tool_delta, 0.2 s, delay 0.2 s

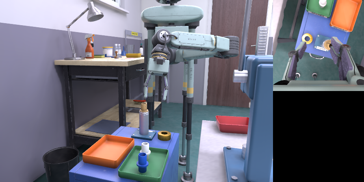R 75 186 822, -13 93 -35, -99 -12 6, 63. Camera 363, 0 20 98, 100 1 0

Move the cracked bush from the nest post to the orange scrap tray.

R481540528497510538500
